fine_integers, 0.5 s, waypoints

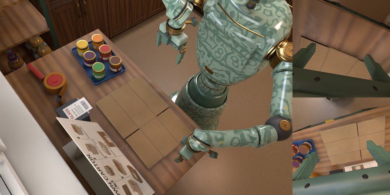R 445 -80 343, 0 0 -100, 0 100 0, 110. L 571 238 77, -5 -14 -99, 98 18 -7, 110. Base. Camera 977 321 1054, -38 -35 -86, -77 63 9
44469,-8026,34279,8,-31394,28,11000,57120,23844,7729,19733,23684,-2122,11000,0,0,0

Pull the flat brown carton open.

44449,-8013,34289,10,-31392,18,11000,58979,22903,8740,21956,22339,-148,11000,2,6,0
